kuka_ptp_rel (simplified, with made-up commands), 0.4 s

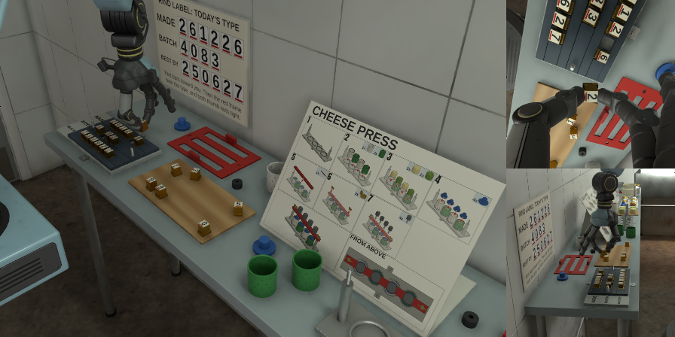R joints -21 30 9 116 -9 32 18, 580 280 118, 4 2 -100, 95 32 4, 12, tips 0 -19 175, 30 101 174, 0 17 177, -30 95 177. Torso joints 498. Camera -25 -728 735, 59 58 -56, 71 -71 1

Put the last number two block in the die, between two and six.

PTP_REL {A1 -8.83, A2 5.90, A3 -4.87, A4 -5.86, A5 1.79, A6 0.31, A7 20.28}
GRIP(0.1)
